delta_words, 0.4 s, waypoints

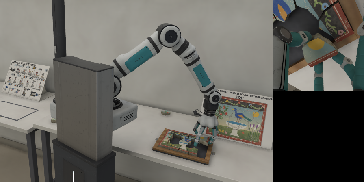R 416 686 1209, -1 100 -1, 92 0 -38, 52, tips 0 -33 147, 104 -33 137, 20 28 146, -19 28 147, -110 -35 131. Base. Camera 746, 2 33 94, 100 -5 0

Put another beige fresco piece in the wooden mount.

R left 1 down 7 away 1 ccw 1 close 15t500509496i505498496m498494498r503493498l501499501 B500500500
